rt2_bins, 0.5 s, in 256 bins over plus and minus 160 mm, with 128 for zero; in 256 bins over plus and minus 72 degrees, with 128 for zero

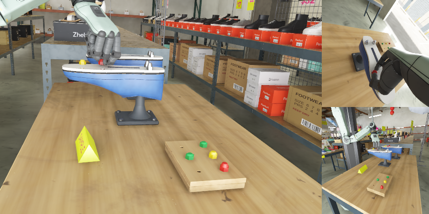R 145 415 161, -13 -5 -99, 94 31 -14, 3, tips 23 40 129, 24 71 132, 8 53 76, -13 51 68. Base. Camera 932 64 297, -77 56 -29, 57 82 6

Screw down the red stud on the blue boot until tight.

0 130 129 129 128 128 192 236 129 123 129 128 135 128 128 128 132 128 127 132 128 128 128
